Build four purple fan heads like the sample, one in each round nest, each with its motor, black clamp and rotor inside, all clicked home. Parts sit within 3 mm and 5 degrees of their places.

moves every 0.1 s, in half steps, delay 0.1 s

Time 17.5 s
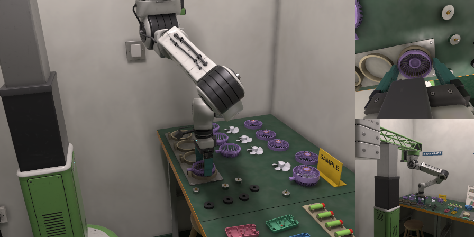C522 R517663519500600500523500403094e524565446

hold
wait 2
R500480500
R503462495500500500460
R520460472500500500460
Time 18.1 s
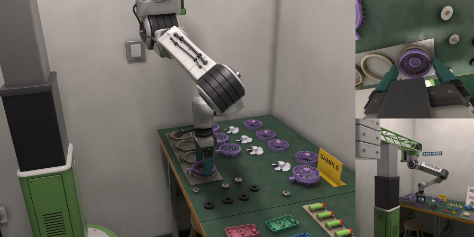C522 R517661519500600500523500403094e524564445

R538470449500500500460e488422476
R554488426500500500460e455428465
R560504416500500500460e439448466
R556516423500500500463e436478473
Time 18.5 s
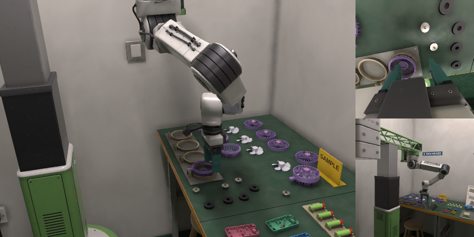C522 R526656507500600500523500403069e520550441

R542524440e439504478
R526526461e462518490
R513522480
R507514493
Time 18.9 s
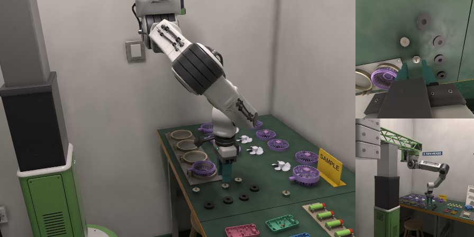C522 R534661496500600500523500403036e509549437

hold
hold
hold
R500512500
R500524500
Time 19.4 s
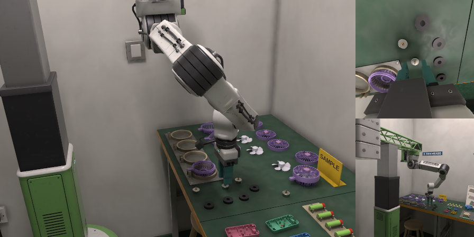C522 R534662495500600500523500403036e510550437

R500526500
R500522500500500498482
R500516500
R500508500500500500500
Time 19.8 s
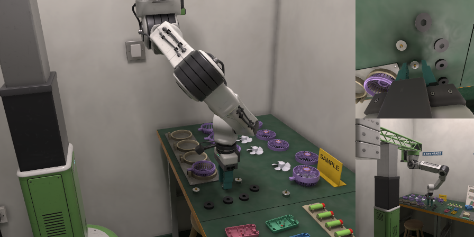C522 R534668495500600500523500403036e510554438

hold
hold
hold
hold
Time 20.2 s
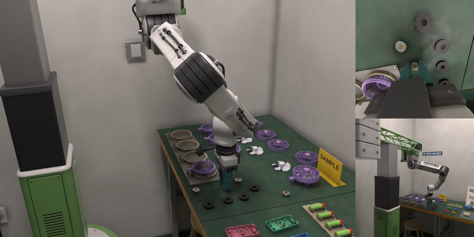C522 R534668495500600500523500403023e510554438

R500500500500500500495
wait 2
R498484502e493494497
R497468505
R490454512
R482448523
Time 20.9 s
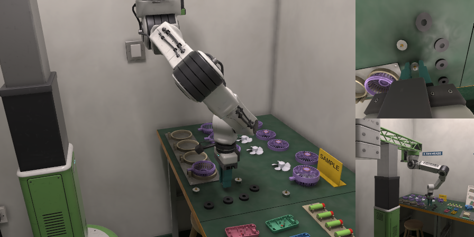C522 R534665495500600500523500403023e509553437

R469450542e496494499
R459460558e498518502
R453478567e506544509
R449494570e513562516
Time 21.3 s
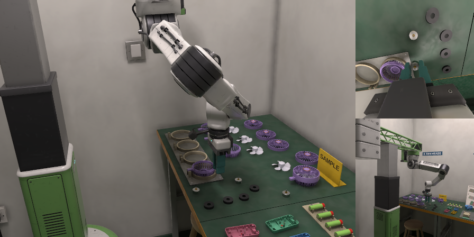C522 R528655503500600500523500403023e509551437

R454506563e511568518
R464510549e509560519
R477514532e505546515
R487514519
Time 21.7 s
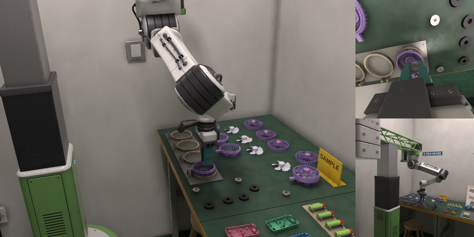C522 R519656516500600500523500403023e511564440

R493508509
hold
hold
hold
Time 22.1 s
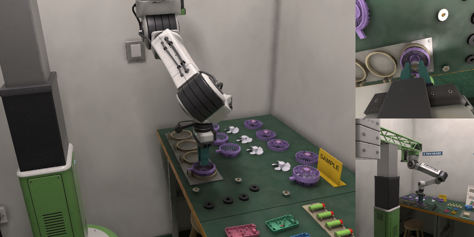C522 R517657519500600500523500403023e511568442

R500516500
R500530500
R500532500
R500524498
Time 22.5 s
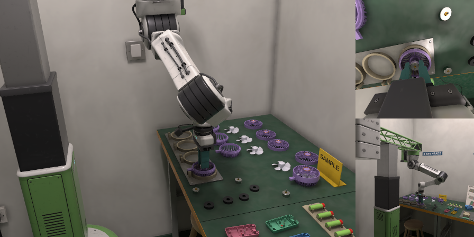C522 R517662519500600500523500403023e512570443

R500516500
R500514500e492510501
R498512500
R498510500
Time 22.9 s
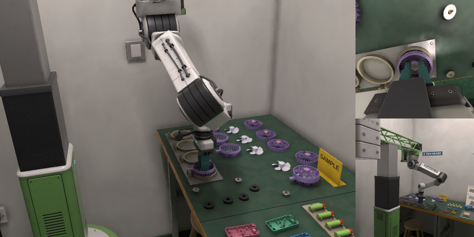C522 R517665519500600500523500403023e511572443

hold
hold
R502500500500500500510
R502500500500500500508
hold
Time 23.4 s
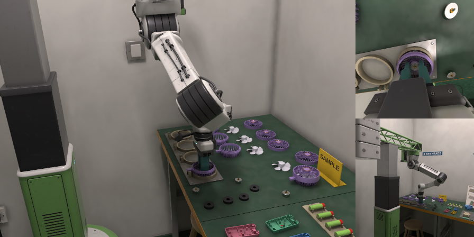C522 R517666519500600500523500403023e511572443

hold
hold
hold
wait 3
R498480500
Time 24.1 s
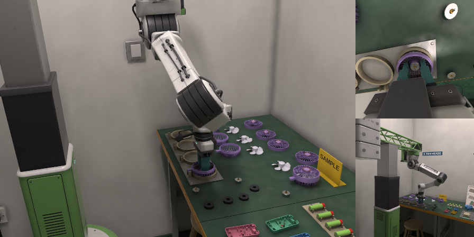C522 R517666519500600500523500403031e511572443

R500460498500500500512
R505444491e499460484
R510440476e492442477
R521456444e481416471
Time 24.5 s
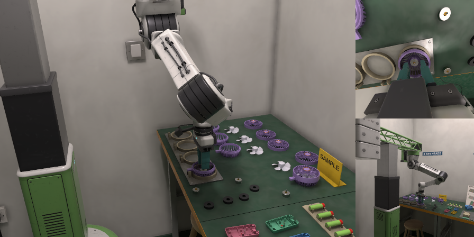C522 R518659518500600500523500403031e511568442

R534482415e472400468
R540504402e469408475
R539516400e471424483
R539524400e455458488
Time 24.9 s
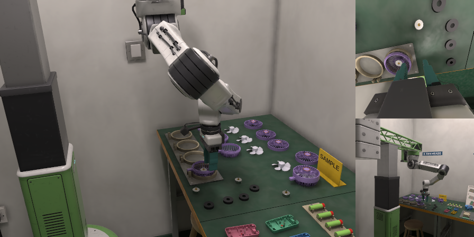C522 R524654503500600500523500403043e506549436

R540528402e458478491
R534530417
R527526434
R517522456
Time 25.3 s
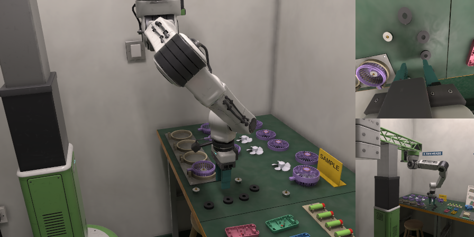C522 R531660483500600500523500403043e500542434

R509518472
hold
R502502498
hold
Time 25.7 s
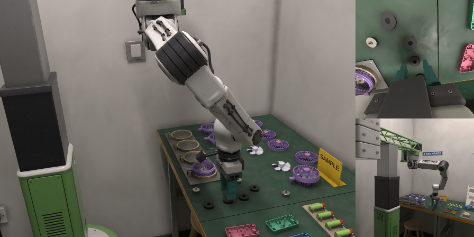C522 R534663476500600500523500403043e500542434

hold
R500512500
R500524502
R500528502
R500524500500500500476
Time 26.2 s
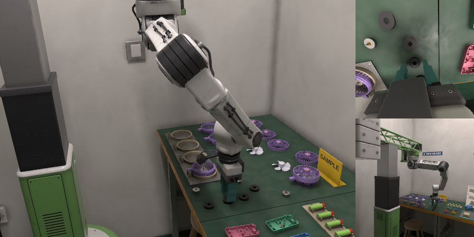C522 R534666477500600500523500403043e501545434

R500516498
R500508500e496510501
Re494504499
hold
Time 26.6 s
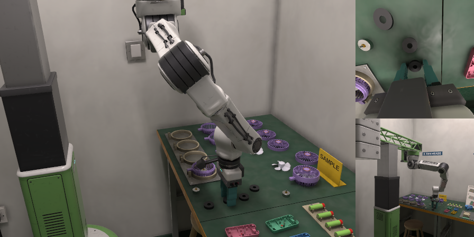C522 R534669476500600500523500403043e501547434

hold
hold
hold
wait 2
R495486509
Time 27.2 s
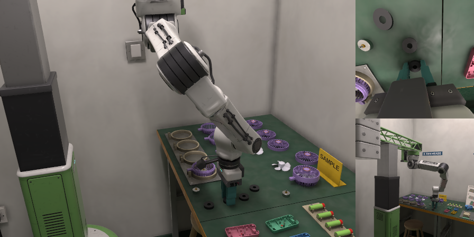C522 R534669476500600500523500403031e501547434

R491474520
R486466537
R479464552e494500499
R471464568e494510499
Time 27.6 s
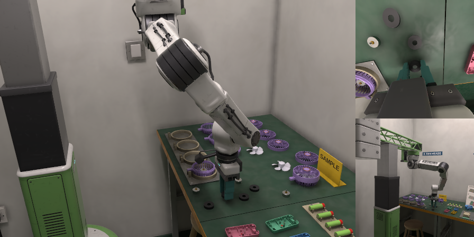C522 R532664482500600500523500403031e500545434

R467466579e500522502
R466470585e509536507
R467476589e514550508
R465482589e523562514
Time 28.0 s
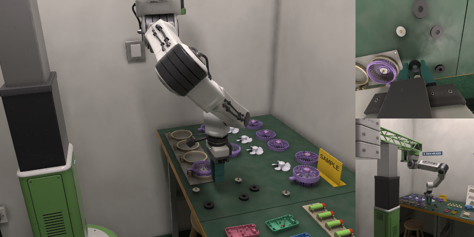C522 R525657498500600500523500403031e501553435

R465488587e523572518
R470498574e523574524
R476508559e519566525
R484516537
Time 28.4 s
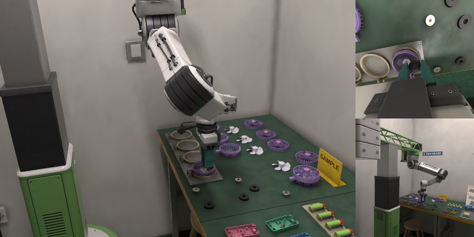C522 R519656515500600500523500403031e506567440

R491518520
R497512507
hold
hold
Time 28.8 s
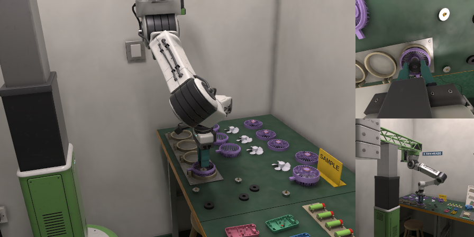C522 R517659519500600500523500403031e507571442

R500512498
R500524498
R500526500
R500520500
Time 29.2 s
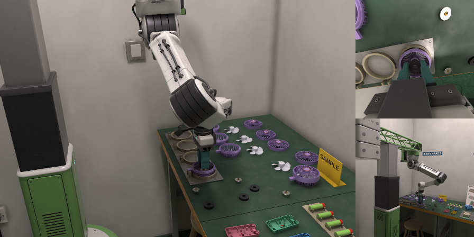C522 R517662519500600500523500403031e507573442

R500514500e494510503
R500514500e492510501
R500514500
R500516500
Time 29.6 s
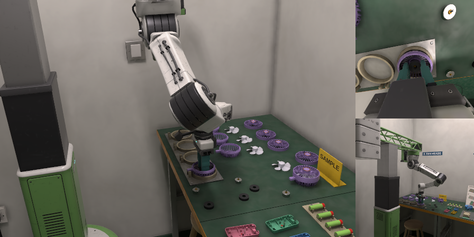C522 R517665519500600500523500403031e506574443

R500520500
R500526500
hold
R500524500
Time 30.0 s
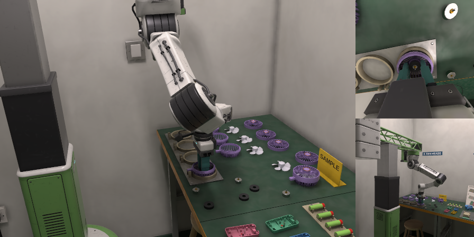C522 R517666519500600500523500403031e506574443

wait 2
R500512500
R500502500500500500510e496502499
R500500500500500500507
R500500500
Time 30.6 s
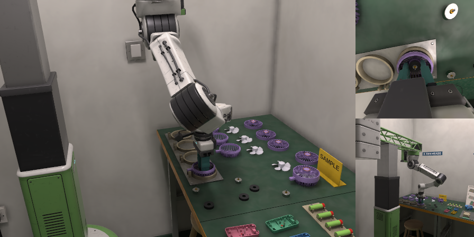C522 R517666519500600500524500403031e506575443

hold
hold
R500498500
hold
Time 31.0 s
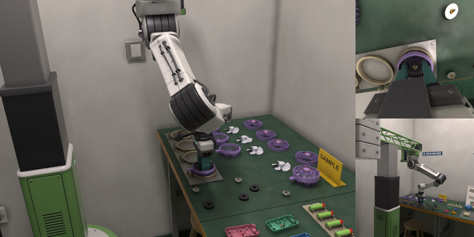C522 R517666519500600500523500403038e506575443

hold
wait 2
R500482500
R502464500500500500496
R510444500e505474491
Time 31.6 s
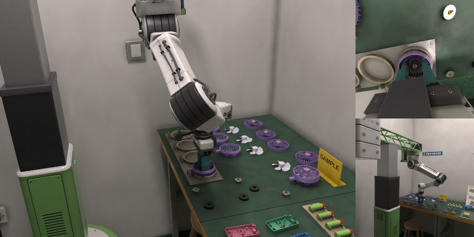C522 R517663519500600500523500403038e506574443

R525436502
R552442505
R579456509e552476509
R597474511e556488517
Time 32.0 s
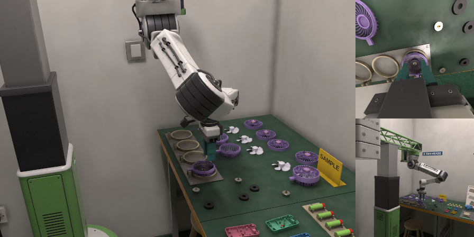C522 R525651519500600500523500403034e511567441

R604488512e556494521
R604502512e555500525
R604510512e553504527
R604514512e552506530
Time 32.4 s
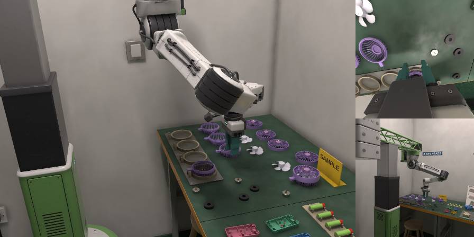C522 R549650522500600500523500403034e525566447

R603518510e550508532
R601522511e547512534
R599524511e547514538
R599528511e546514541
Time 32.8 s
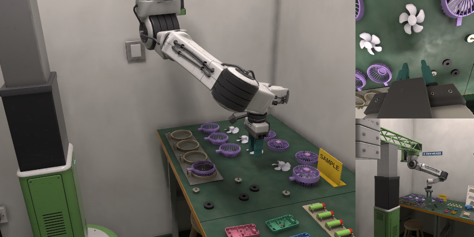C522 R571654524500600500523500403034e536568455

R595530510e544516543
R585528508e537516540
R566526507
R545520504
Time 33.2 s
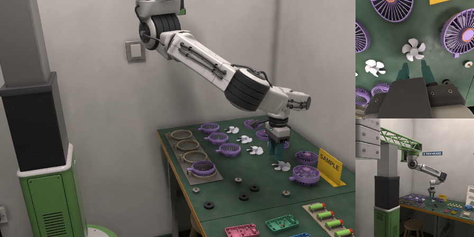C522 R587660526500600500523500403034e543571461

R527514503
R513508502
hold
hold
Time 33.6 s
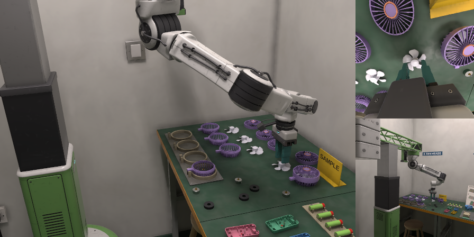C522 R592662527500600500523500403034e546572465

hold
R500508500
R500516500
R500518500
R500514500500500500475
